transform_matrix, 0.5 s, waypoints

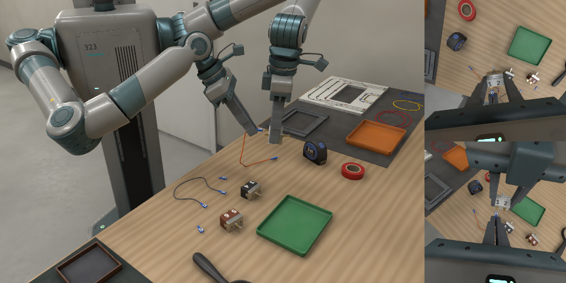R 476 336 162, 21 49 -84, 92 -40 0, 4. L 513 384 162, -3 -6 -100, 91 -41 0, 44. Camera 1242 54 608, -84 19 -51, 25 97 -4
right matrix: 0.338 0.917 0.213 0.476 0.773 -0.400 0.493 0.336 0.537 -0.002 -0.843 0.162; gripper: 0.004
left matrix: 0.411 0.911 -0.030 0.513 0.909 -0.412 -0.061 0.384 -0.068 -0.002 -0.998 0.162; gripper: 0.044

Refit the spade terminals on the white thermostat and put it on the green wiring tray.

right matrix: 0.336 0.917 0.215 0.478 0.768 -0.399 0.502 0.342 0.546 -0.004 -0.838 0.162; gripper: 0.000
left matrix: 0.411 0.911 -0.030 0.513 0.909 -0.412 -0.061 0.384 -0.068 -0.002 -0.998 0.163; gripper: 0.034
